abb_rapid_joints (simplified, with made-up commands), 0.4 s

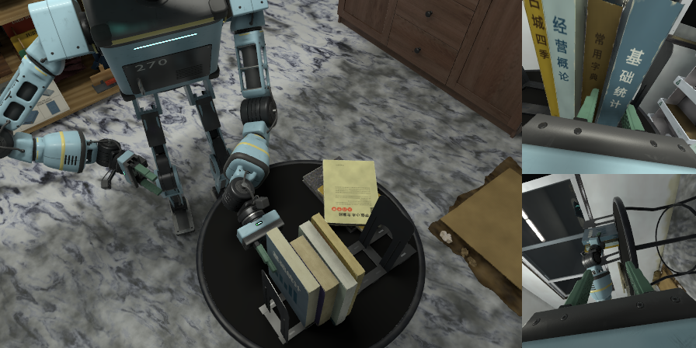R joints 64 58 -108 123 -85 -61 31, 364 -146 65, 84 54 0, 0 -1 -100, 59. L joints 67 -4 -34 63 -49 -47 -112, 756 97 120, 96 19 -22, 20 -98 1, 37. Torso joints 375. Base. Camera 1188 -82 1100, -57 19 -80, 35 94 -3
T_ROB_R: MoveAbsJ [64.1,57.5,-108.3,122.8,-85.2,-61.2,31.3], v10, fine, tool0;
T_ROB_R: g_MoveTo 59.0;
T_ROB_L: MoveAbsJ [66.6,-3.8,-33.8,63.3,-48.7,-47.1,-111.6], v10, fine, tool0;
T_ROB_L: g_MoveTo 37.1;
Set_torso [374.7];
Set_base [0.0,0.0,0.0];

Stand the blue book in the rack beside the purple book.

T_ROB_L: MoveAbsJ [66.3,-4.0,-33.9,63.3,-49.1,-47.8,-111.5], v20, fine, tool0;
T_ROB_L: g_MoveTo 40.9;
